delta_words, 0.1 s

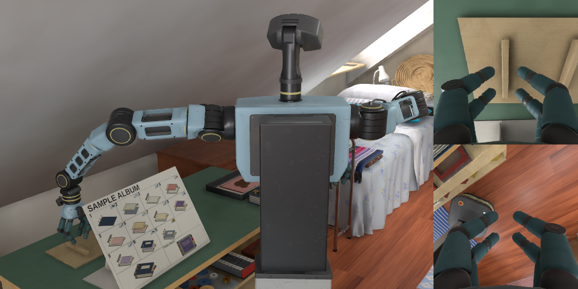R 454 709 1802, 0 100 0, 94 0 35, 20, tips 19 -18 131, 19 18 131, -19 18 131, -19 -18 131. L -516 791 1538, 0 100 0, 64 0 77, 30, tips 19 23 131, 19 -23 131, -19 -23 131, -19 23 131. Base. Camera 850, -1 29 96, 100 3 0

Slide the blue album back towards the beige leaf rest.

R right 0 tipaway 0 open 1t500500500i500500500m500500500r500500500 L right 1 up 36 tipaway 0 open 1t500501499i500499500m500500500r500500500 B500500500
